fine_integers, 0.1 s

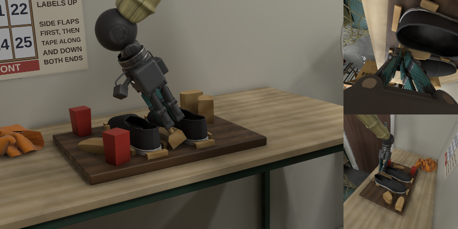R 625 95 99, -10 -47 -88, 98 -22 0, 11. Camera -215 736 392, 76 -59 -26, -62 -78 -5
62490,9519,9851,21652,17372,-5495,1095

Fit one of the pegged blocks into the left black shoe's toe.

62508,9514,10231,21660,17379,-5490,0
